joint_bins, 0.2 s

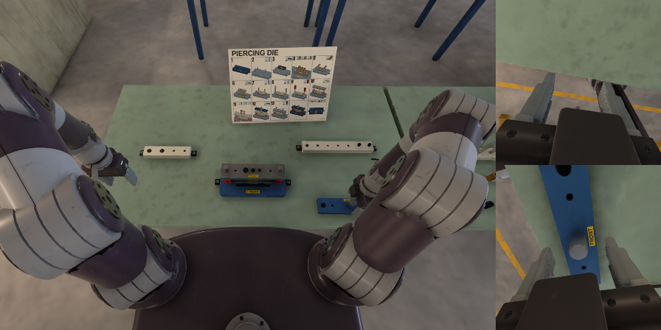R joints 38 34 49 92 0 4 -127, 304 -377 918, 0 0 -100, 100 -3 1, 72. L joints 35 11 46 97 0 26 -35, 330 379 1055, -1 0 -100, 0 -100 0, 63. Torso joints 872. Base. Head -1 61. Camera 8 -1 1730, 48 -1 -88, -1 -100 0

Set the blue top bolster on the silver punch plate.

128 139 138 110 149 126 108 194 128 128 128 128 128 128 128 171 128 128 128 128 128 128
